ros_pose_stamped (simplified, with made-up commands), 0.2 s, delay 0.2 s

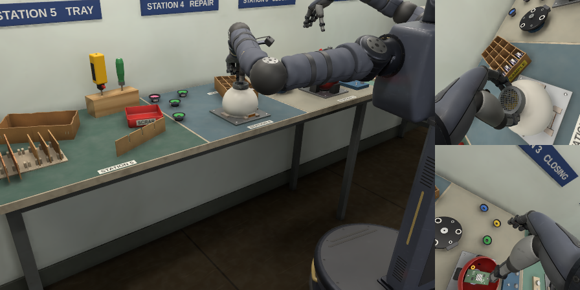R 611 -7 278, 0 0 -100, 100 0 0, 96, tips 15 -12 123, 21 106 124, 4 106 125, -13 107 122, -28 104 102. L 449 428 123, -1 0 -100, -91 42 1, 52, tips 14 -12 124, 24 -79 125, 6 -79 125, -9 -40 61, -21 -39 55. Base. Camera -714 1050 522, 82 -37 -45, -41 -91 1
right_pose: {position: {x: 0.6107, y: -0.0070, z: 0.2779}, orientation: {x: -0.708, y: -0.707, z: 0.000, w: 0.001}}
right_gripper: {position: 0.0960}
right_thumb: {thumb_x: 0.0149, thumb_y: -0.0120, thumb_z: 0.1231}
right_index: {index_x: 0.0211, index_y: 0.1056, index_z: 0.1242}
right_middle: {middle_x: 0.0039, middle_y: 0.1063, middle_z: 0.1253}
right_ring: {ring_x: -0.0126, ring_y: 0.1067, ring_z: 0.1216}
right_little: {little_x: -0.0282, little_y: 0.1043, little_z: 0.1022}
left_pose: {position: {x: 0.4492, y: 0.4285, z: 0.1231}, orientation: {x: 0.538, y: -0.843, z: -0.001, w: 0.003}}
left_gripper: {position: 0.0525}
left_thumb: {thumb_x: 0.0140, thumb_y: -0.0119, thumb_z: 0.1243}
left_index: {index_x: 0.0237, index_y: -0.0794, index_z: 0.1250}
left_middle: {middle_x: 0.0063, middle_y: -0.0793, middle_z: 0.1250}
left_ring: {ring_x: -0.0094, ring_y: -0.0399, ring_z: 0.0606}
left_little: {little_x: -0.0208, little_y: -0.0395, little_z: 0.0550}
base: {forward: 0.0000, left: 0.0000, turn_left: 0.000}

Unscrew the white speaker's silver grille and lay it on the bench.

right_pose: {position: {x: 0.6108, y: -0.0073, z: 0.2781}, orientation: {x: -0.708, y: -0.707, z: 0.000, w: 0.000}}
left_pose: {position: {x: 0.4488, y: 0.4280, z: 0.1229}, orientation: {x: 0.818, y: -0.576, z: 0.000, w: 0.000}}
left_gripper: {position: 0.0376}
left_thumb: {thumb_x: 0.0171, thumb_y: -0.0303, thumb_z: 0.1222}
left_index: {index_x: 0.0226, index_y: -0.0697, index_z: 0.1240}
left_middle: {middle_x: 0.0062, middle_y: -0.0695, middle_z: 0.1230}
left_ring: {ring_x: -0.0094, ring_y: -0.0408, ring_z: 0.0569}
left_little: {little_x: -0.0210, little_y: -0.0405, little_z: 0.0524}
